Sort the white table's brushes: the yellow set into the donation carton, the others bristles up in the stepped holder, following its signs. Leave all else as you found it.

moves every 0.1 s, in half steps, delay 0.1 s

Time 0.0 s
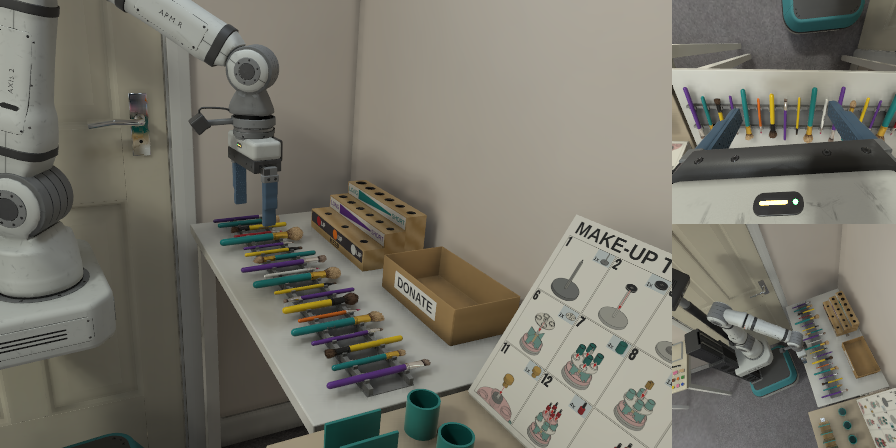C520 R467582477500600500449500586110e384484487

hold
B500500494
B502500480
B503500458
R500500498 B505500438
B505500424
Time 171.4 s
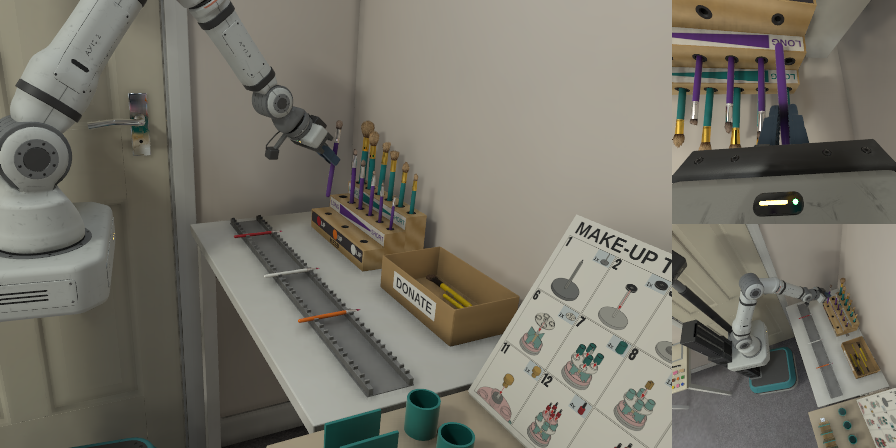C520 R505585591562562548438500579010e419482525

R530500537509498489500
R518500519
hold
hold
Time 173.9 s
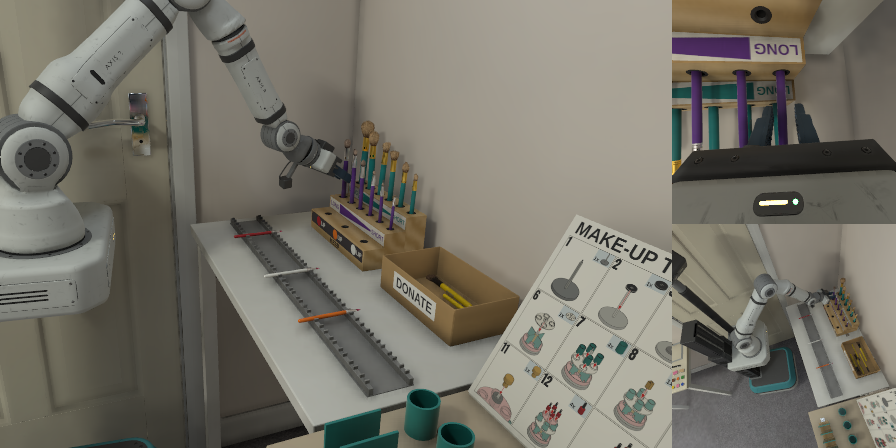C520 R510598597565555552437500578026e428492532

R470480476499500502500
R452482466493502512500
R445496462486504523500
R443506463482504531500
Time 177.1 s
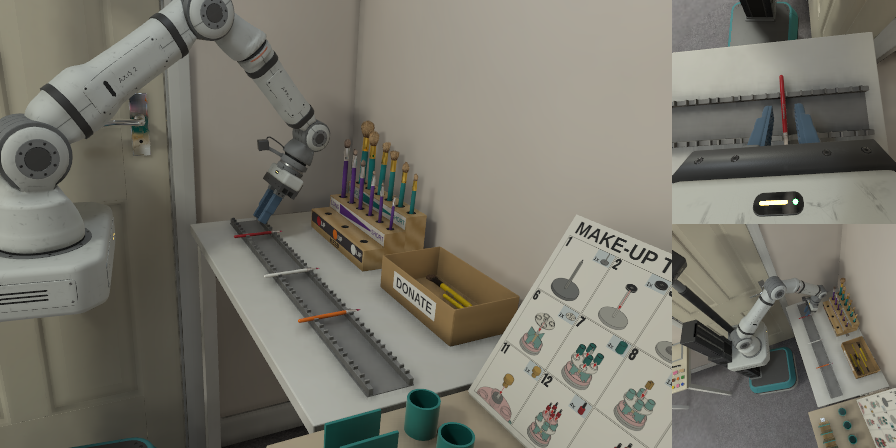C520 R459620568450584477458500591026e437507541

R502542501
R501524502
hold
R500500500
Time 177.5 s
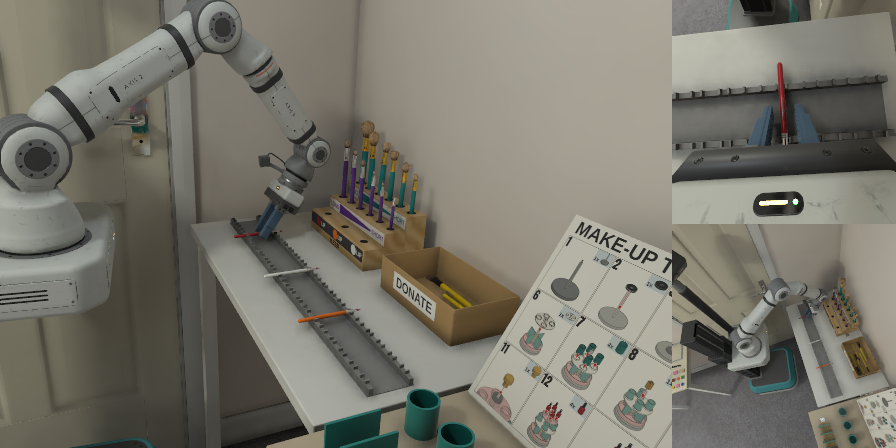C520 R459627568450584477458500591026e439511542

R499500498500500500474
hold
hold
hold
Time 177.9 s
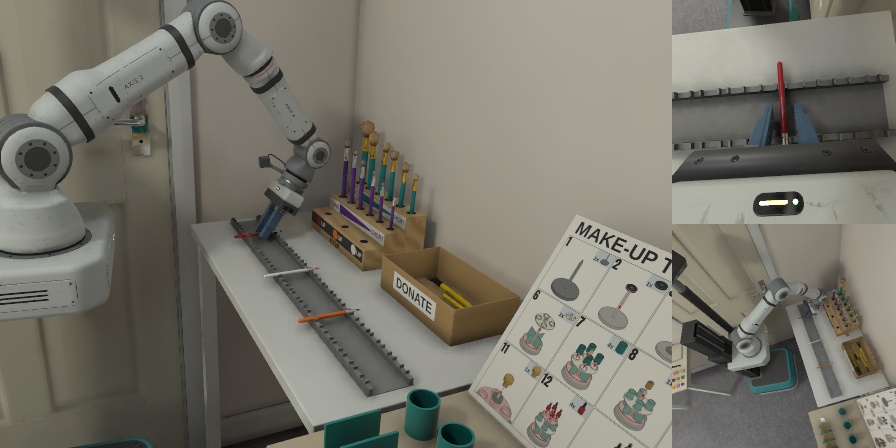C520 R459627568450584477458500591017e439511542

hold
hold
hold
hold
R500478500
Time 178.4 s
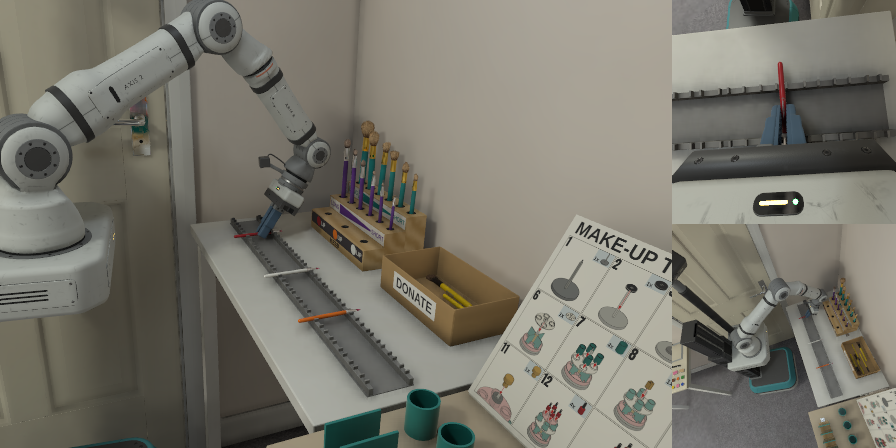C520 R459627568450584477458500591006e439511542

R501454502501500498500
R507436502507500489500
R512434505513500479500
R518442505519498473500
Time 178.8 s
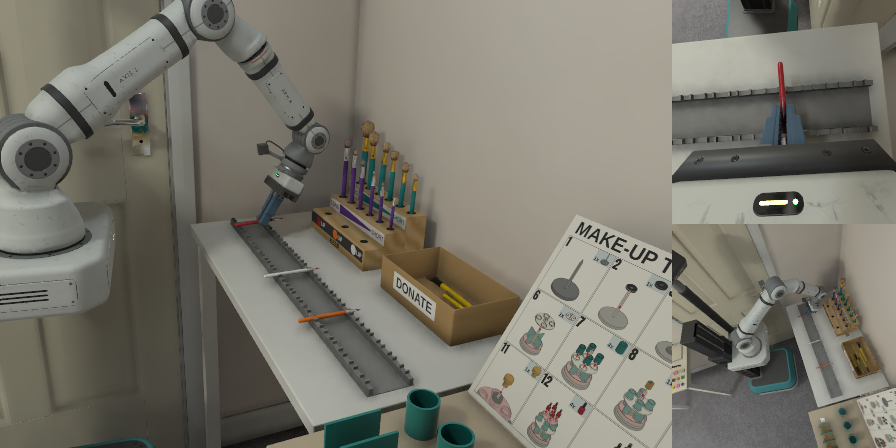C520 R461616568456588481458499591006e434501538

R521454508522498468500
R525466507521498466500
R526472509521496464500
R526476509521496464500
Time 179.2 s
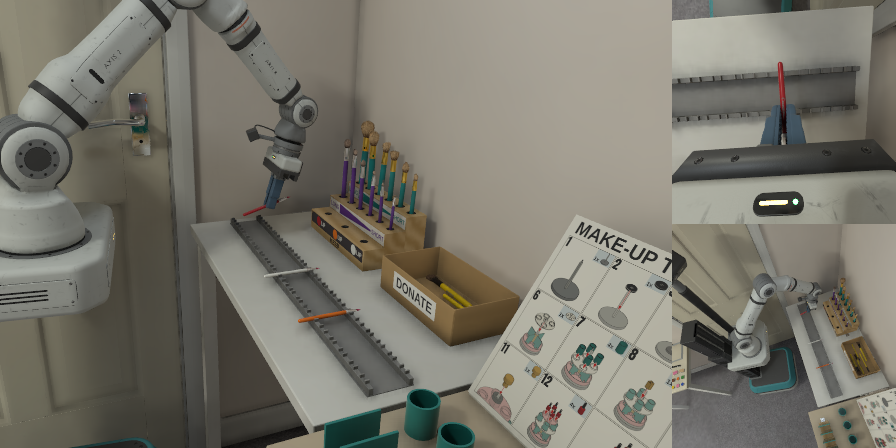C520 R466609570479597494455496589006e425488531

R526478511523496466500
R526480511523496466500
R528480510521496466500
R529482512521494464500
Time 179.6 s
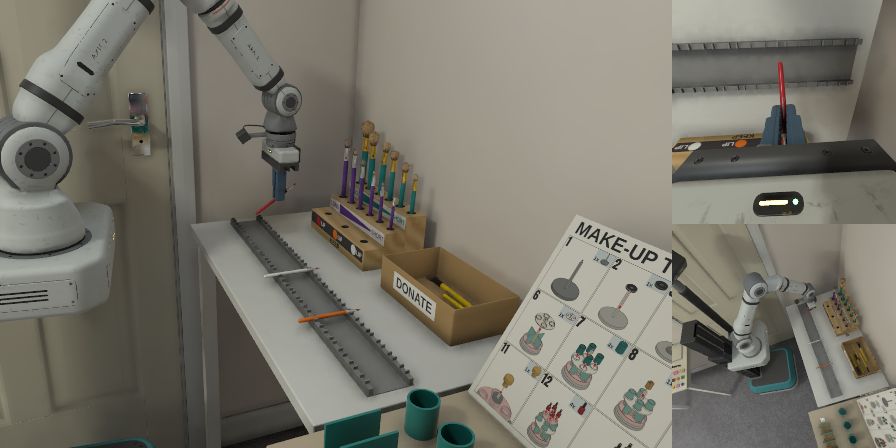C520 R471604572503600509451494587006e418481525

R531484512521494464500
R531484514521496464500
R533486513521496464500
R534488515521494464500
